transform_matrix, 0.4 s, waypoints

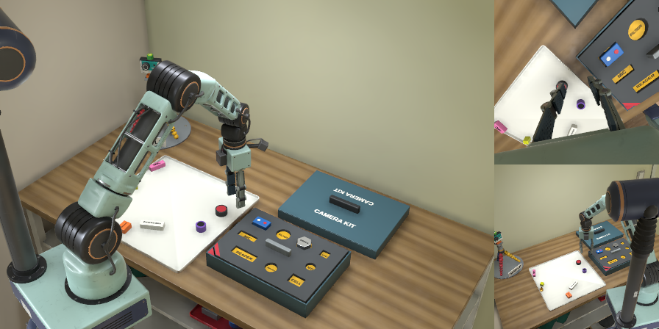R 547 147 111, 0 0 -100, -26 -97 0, 54. Base. Camera -359 -1008 1307, 51 62 -59, 77 -64 -1
matrix: 0.965 -0.261 0.001 0.547 -0.261 -0.965 -0.003 0.147 0.001 0.003 -1.000 0.111; gripper: 0.054
base: 0.000 0.000 0.000

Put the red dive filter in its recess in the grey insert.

matrix: 0.963 -0.269 0.009 0.535 -0.269 -0.963 0.003 0.207 0.007 -0.005 -1.000 0.085
base: -0.001 0.000 0.000
